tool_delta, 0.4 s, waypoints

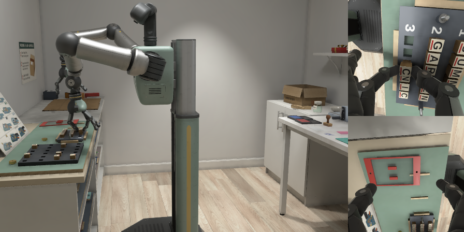R -630 252 2111, 0 100 1, 99 -1 17, 100, tips 0 -59 145, 23 101 130, 0 58 147, -23 102 129. L -467 392 1731, 9 100 1, -98 9 -16, 13, tips 0 15 144, 23 -78 145, 0 -15 146, -23 -89 140. Base. Camera 454, 0 19 98, 100 0 0

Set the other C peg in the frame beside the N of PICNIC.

R500500500500500500501t500500500i500502499m500500500r500500500 L500500509500500500487t500487494i500500500m500522490r500500500 B500500500
